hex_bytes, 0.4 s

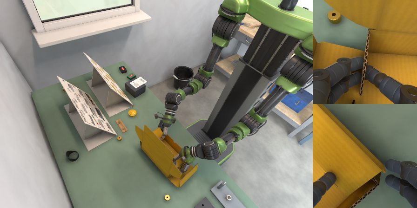R 107 973 585, -26 94 -24, -2 24 97, 65, tips 0 -47 144, 12 35 146, -12 35 146. L 182 980 355, -49 76 -42, -65 0 76, 0, tips 0 6 144, 12 -8 147, -12 -9 146. Base. Camera 1829, 6 76 64, 100 -8 0

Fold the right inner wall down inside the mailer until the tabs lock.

8167CF7B884E80E7FAA19800800800800800800800800800808808806800800800FFF800800800800800800800800800800800800
